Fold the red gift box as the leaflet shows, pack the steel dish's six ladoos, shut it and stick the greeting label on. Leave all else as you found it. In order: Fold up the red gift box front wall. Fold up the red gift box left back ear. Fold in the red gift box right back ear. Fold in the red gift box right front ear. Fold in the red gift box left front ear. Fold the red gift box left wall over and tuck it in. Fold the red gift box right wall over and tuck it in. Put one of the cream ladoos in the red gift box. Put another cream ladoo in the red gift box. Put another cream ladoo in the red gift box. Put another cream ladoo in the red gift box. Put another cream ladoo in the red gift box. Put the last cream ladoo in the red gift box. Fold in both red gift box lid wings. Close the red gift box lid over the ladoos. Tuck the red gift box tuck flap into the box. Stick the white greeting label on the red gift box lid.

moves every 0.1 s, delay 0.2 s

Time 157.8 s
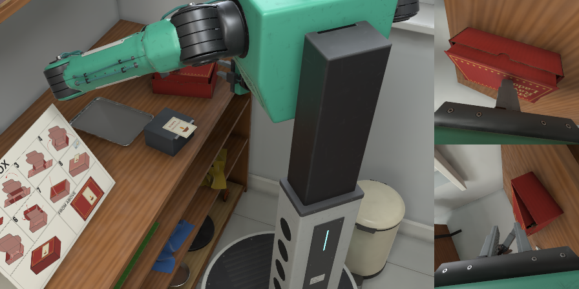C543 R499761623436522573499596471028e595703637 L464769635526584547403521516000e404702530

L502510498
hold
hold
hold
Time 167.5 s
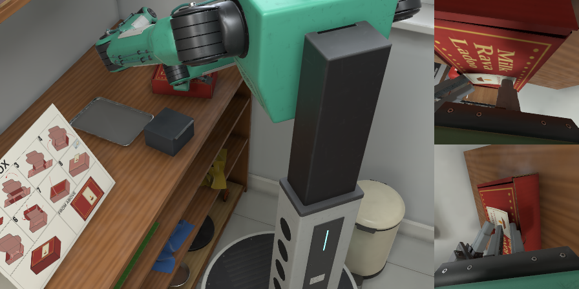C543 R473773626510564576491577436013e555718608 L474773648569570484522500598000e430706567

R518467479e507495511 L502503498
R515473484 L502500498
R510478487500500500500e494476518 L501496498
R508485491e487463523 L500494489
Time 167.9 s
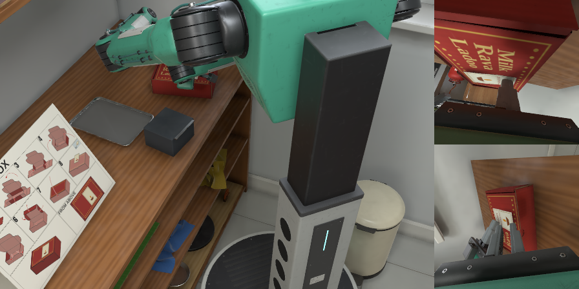C543 R478763618510565576491576436013e558718611 L474773648569570484522500598000e429706567

R505492496e490474514 L498495476
L498500475
L499503487
R502499500 L501505497
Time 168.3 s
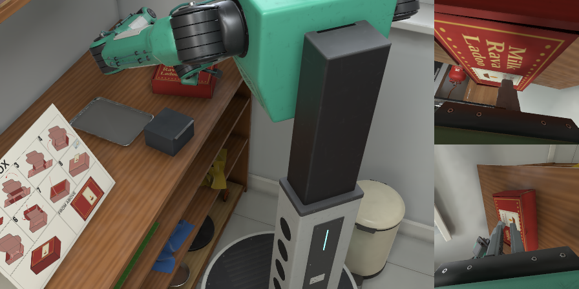C543 R481757614510564576491577436013e555708618 L473772643569571484522500598000e425706562

L502506500
L502501500
L502496499
L500493490e492496494
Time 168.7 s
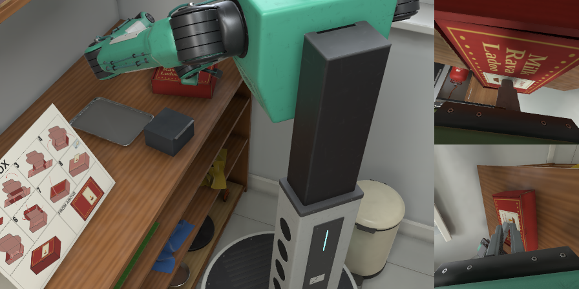C543 R481757614510565576491576436013e555708618 L473773640569571484522500598000e423707560

L498494477e483496482
L497499475
L500504486
L501505497
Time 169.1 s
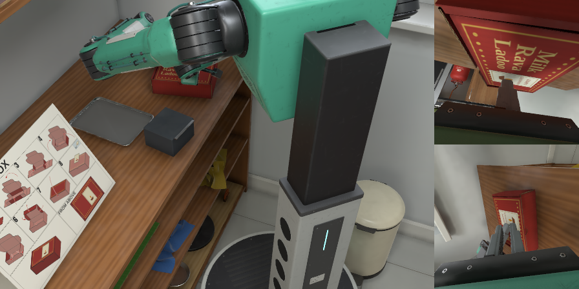C543 R481757614510565576491576436013e555708618 L472772636569571484522500598000e419706556

L502506501
L502504500
hold
hold
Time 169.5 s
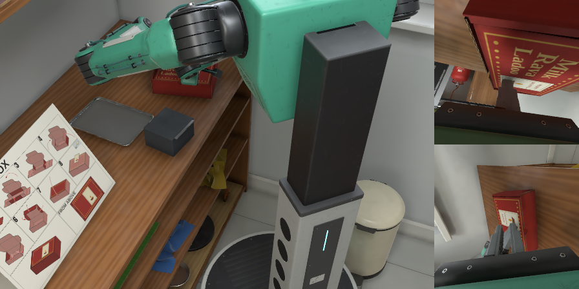C543 R481757614510565576491576436013e555708618 L472774633569571484522500598000e418707553

hold
R501492500500500500540e496492504 L499489499500500500540
R501485500500501500540e492480509 L495475499500500500540
R501480499500500500539e490472511 L483465501500500500540
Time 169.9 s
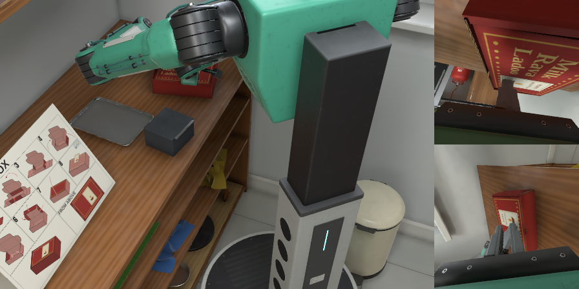C543 R481757614510564576491576436013e555708618 L472774633569571484522500598000e418707553

R501482498500500500500e491473510 L470465501500500501530
R502489499e495484506 L463466501
R501495499 L463467501
L468471501
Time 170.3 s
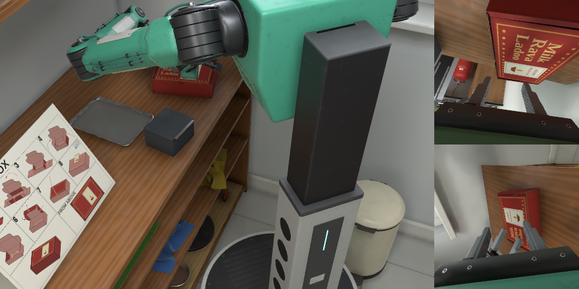C543 R481750614510564576491576436060e552698622 L465762633569571484522500598059e413701551

R502499500 L475476501
L486486500
L496495500
hold
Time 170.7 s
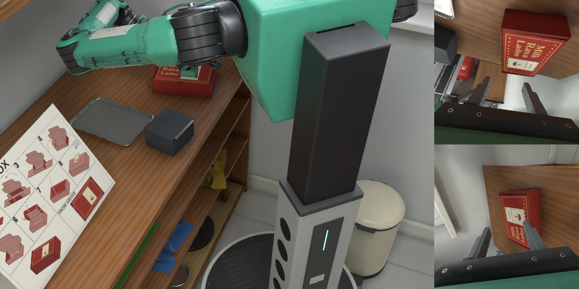C543 R481749614511565576491576436060e551697623 L450750634569571484522500598060e409695550

hold
hold
hold
hold
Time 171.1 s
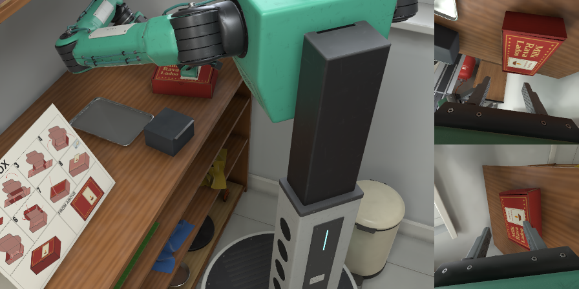C543 R481749614511565576491576436060e551697623 L449749634569571484522500598060e409694550

hold
hold
hold
hold
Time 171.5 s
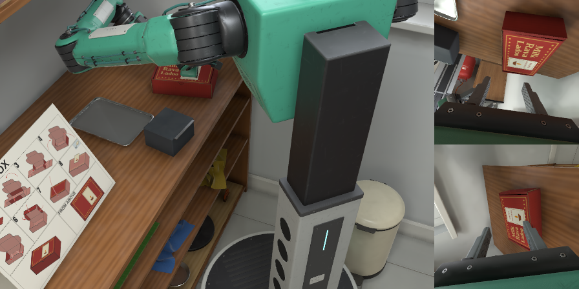C543 R481749614511565576491576436060e551697623 L449749634569571484522500598060e409694550

hold
hold
hold
hold
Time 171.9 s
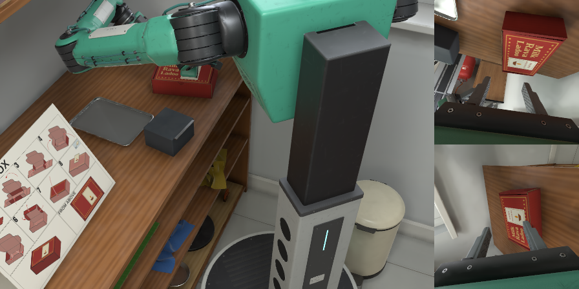C543 R481749614511565576491576436060e551697623 L449749634569571484522500598060e409694550

done
